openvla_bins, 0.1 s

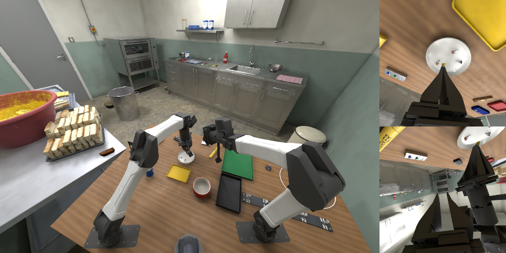R 92 74 738, -44 -12 89, -87 32 -39, 19. L -16 161 790, 6 68 73, -99 12 -3, 2. Camera 1508, 0 -79 -62

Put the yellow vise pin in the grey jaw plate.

128 128 128 128 128 128 64 128 119 125 119 125 103 0
